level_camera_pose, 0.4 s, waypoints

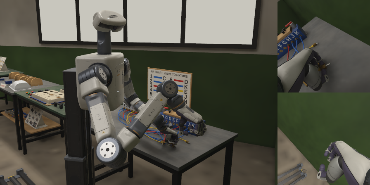R 216 411 979, 0 100 0, 98 0 -20, 16, tips 17 25 106, 17 69 108, 6 44 74, -10 41 66, -22 40 60. L 215 706 1521, 6 99 -11, -80 -2 -59, 1, tips 17 -35 105, 19 -58 106, 7 -45 63, -10 -42 57, -22 -41 51. Base. Camera 728, 0 22 97, 100 0 0
R554603495500600500598500480016t500500500i500500500m500500500r500500500l500500500 L554676630506599489420498441001t500500500i500500500m500500500r500500500l500500500 B500500500

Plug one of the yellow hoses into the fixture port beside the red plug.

Rt500499500i499500500r500500499 L555668640510597479448487415000t504476483i505523484l500499500
